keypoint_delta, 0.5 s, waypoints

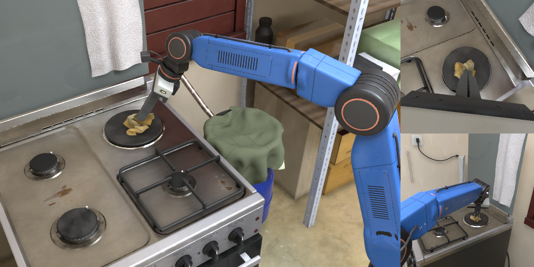R -173 830 1109, -50 87 2, 3 0 100, 2. Camera 1732, 0 63 78, 100 0 0

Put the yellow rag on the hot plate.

R500519499500500497500500506
